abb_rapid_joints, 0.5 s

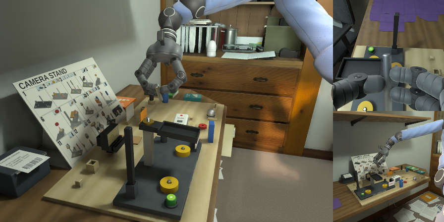R joints 27 132 -33 119 -16 44 -172, 566 -566 239, 49 50 -71, 67 -74 -5, 5, tips 0 -16 158, 15 11 159, -15 14 159. Torso joints 413. Base. Camera 913 -4 461, -51 -77 -39, -83 56 0
MoveAbsJ [26.5,131.7,-32.6,118.6,-16.1,44.1,-172.3], vmax, fine, tool0;
g_MoveTo 5.3;
Set_thumb [0.0,-15.6,157.9];
Set_index [15.2,10.9,159.3];
Set_middle [-15.2,13.5,159.3];
Set_torso [412.8];
Set_base [0.0,0.0,0.0];

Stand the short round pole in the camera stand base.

MoveAbsJ [30.8,129.4,-54.8,116.0,15.7,52.0,-172.4], vmax, fine, tool0;
g_MoveTo 0.0;
Set_thumb [0.0,-12.7,156.3];
Set_index [15.2,8.4,158.1];
Set_middle [-15.2,12.0,158.6];
Set_base [0.0,0.1,0.0];
